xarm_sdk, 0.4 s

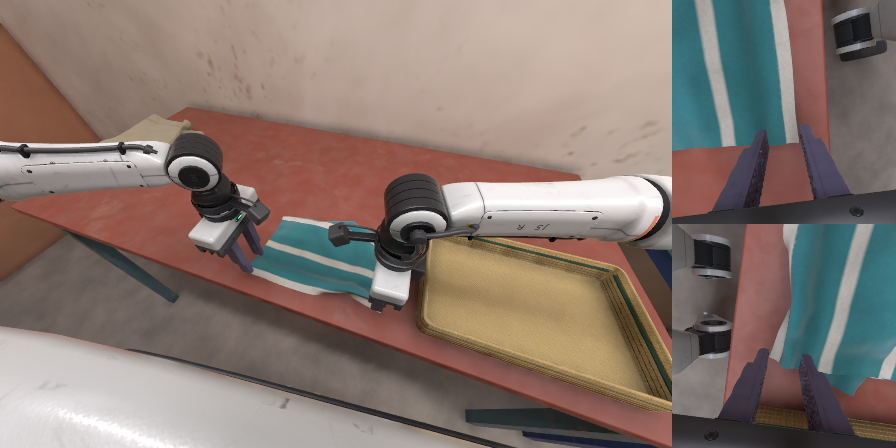R 340 -33 852, 3 0 -100, 100 -8 3, 36. L 365 256 850, 1 0 -100, -100 9 -1, 36. Base. Head 12 50. Camera 145 16 1290, 63 13 -77, 21 -98 0
right.set_servo_cartesian([339.7, -32.8, 851.6, 178.2, -0.1, 85.2])
right.set_gripper_position(236)
left.set_servo_cartesian([365.1, 256.2, 850.0, -179.3, 0.1, -95.0])
left.set_gripper_position(240)
base.move(0.0, 0.0, 0.0)
head.move(11.9, 50.1)

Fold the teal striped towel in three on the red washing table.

right.set_servo_cartesian([331.7, -30.9, 834.2, 176.9, 0.1, 83.9])
left.set_servo_cartesian([364.8, 258.4, 832.9, -178.4, -0.2, -96.2])
base.move(0.1, 0.0, 0.0)
head.move(11.8, 50.1)
